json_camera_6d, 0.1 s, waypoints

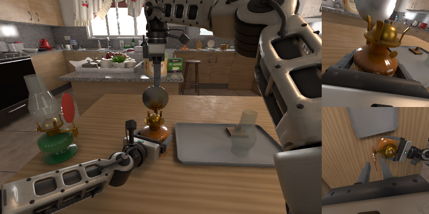R -12 -90 519, 0 91 41, -2 41 -91, 30. L -18 100 545, 40 -23 89, 92 18 -36, 99. Base. Head -38 25. Camera 1177, 0 -91 -42
{"right": {"position": [-0.012, -0.090, 0.519], "rotation": [1.000, 0.011, -0.018, -0.021, 0.412, -0.911], "gripper": 0.030}, "left": {"position": [-0.018, 0.100, 0.545], "rotation": [0.072, -0.957, -0.281, 0.915, 0.176, -0.362], "gripper": 0.099}, "base": [0.000, 0.000, 0.000], "head": [-0.665, 0.437]}

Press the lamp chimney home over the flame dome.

{"right": {"position": [0.022, -0.101, 0.502], "rotation": [1.000, 0.012, -0.027, -0.030, 0.422, -0.906], "gripper": 0.065}, "left": {"position": [-0.019, 0.101, 0.544], "rotation": [0.073, -0.958, -0.278, 0.916, 0.175, -0.362], "gripper": 0.090}, "base": [0.000, 0.000, 0.001], "head": [-0.659, 0.438]}
